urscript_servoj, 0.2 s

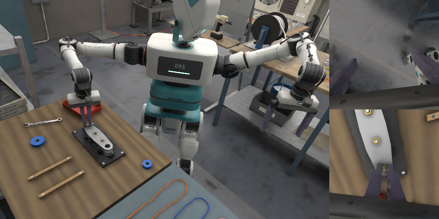R joints 96 86 -93 123 -88 92 9, 342 -387 71, 0 0 -100, 46 -89 0, 12. L joints -12 124 18 96 124 -90 16, 398 429 242, 0 0 -100, 0 -100 0, 128. Torso joints 371. Base. Camera 1155 -7 845, -79 -3 -61, -11 99 9
servoj([1.6794, 1.5061, -1.6306, 2.1421, -1.5383, 1.6096, 0.1537]) # right
rq_move(231) # right
servoj([-0.2027, 2.1710, 0.3225, 1.6815, 2.1612, -1.5739, 0.2736]) # left
rq_move(0) # left
set_torso([0.371])
set_base([0.000, 0.000, 0.0000])

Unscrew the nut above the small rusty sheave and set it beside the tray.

servoj([1.8598, 1.5006, -1.8163, 2.1398, -1.5311, 1.5977, -0.3334]) # right
rq_move(255) # right
servoj([-0.2032, 2.1742, 0.3207, 1.6789, 2.1641, -1.5727, 0.2711]) # left
set_base([0.000, 0.000, 0.0003])
